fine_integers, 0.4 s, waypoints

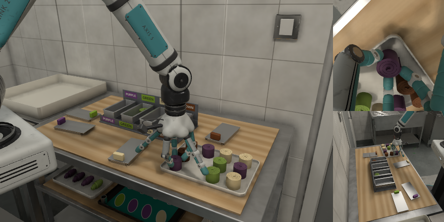R 481 -164 46, 0 0 -100, 98 21 0, 35, tips 0 -26 147, 112 -36 130, 15 21 147, -15 20 147, -112 -37 130. Base. Camera -31 -641 492, 65 65 -39, 70 -71 -2
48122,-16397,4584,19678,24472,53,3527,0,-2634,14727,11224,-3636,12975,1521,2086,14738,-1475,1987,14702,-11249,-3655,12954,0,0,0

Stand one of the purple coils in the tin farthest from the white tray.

48139,-16389,6297,19675,24471,50,1790,0,-1910,14388,10485,-3390,13608,1275,1745,14479,-1052,1497,14438,-10443,-3405,13650,3,14,5
